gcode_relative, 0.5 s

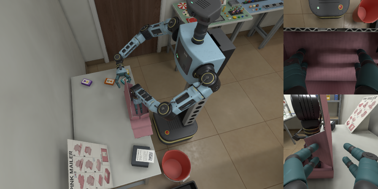R 488 -109 954, 4 95 -30, 100 -4 0, 55, tips 18 -35 131, 19 37 131, -19 37 131, -19 -37 131. L 419 11 814, 0 0 -100, 3 100 0, 112, tips 19 67 131, 19 -65 131, -19 -66 131, -19 68 130. Base. Camera 541 646 2016, -13 -51 -85, -97 26 -1

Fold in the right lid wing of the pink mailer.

T1 G91 G1 X1.4 Y25.0 Z-0.1 A0.3 B-0.1 C0.3 S32.2
T1 M100 (thumb) -0.1 1.4 0.0
T1 M100 (index) 0.0 -17.7 0.2
T1 M100 (middle) 0.0 -19.1 0.2
T1 M100 (ring) 0.0 19.2 0.2
T2 G91 G1 X-0.5 Y0.8 Z0.1
T2 M100 (thumb) -0.4 -1.3 0.4
T2 M100 (index) 0.0 -1.0 0.0
T2 M100 (ring) 0.0 -1.1 0.2
